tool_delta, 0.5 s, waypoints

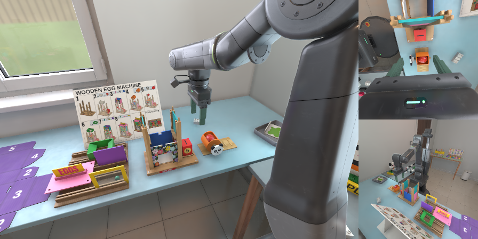R 61 336 544, 0 100 0, -28 0 96, 80. Base. Camera 1303, -2 54 84, 100 3 0

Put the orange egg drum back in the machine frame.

R421516602500499500500 B500500500
